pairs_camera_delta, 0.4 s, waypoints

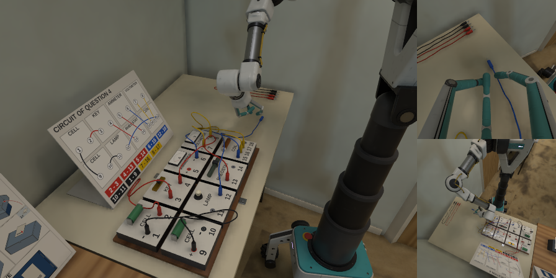R 178 -110 1215, 38 27 88, 22 90 -37, 20, tips 0 -1 197, 23 13 199, 18 -10 178. Base. Camera 711, 0 -80 -60

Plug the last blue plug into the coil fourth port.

position x=+18 y=+23 z=+40 rotation rx=+2.9 ry=+0.3 rz=-3.9 grip=-1 index index_x=+0 index_y=+0 index_z=+0 middle middle_x=-1 middle_y=+0 middle_z=+0 | base forward=+0 left=+0 turn_left=+0.0
